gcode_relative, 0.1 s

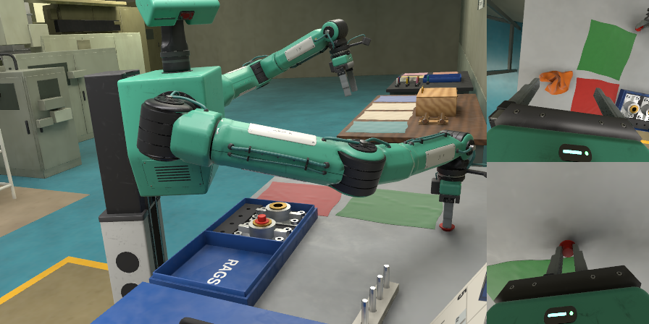R 741 -30 25, -2 0 -100, -37 -93 0, 20. L 562 404 331, 24 -9 -97, -33 -94 0, 110. Base. Camera 317 -1120 526, -9 96 -27, 99 7 -7

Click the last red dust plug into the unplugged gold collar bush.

T1 G91 G1 X0.1 Y0.0 Z13.0 A0.0 B0.0 C0.0 S7.7
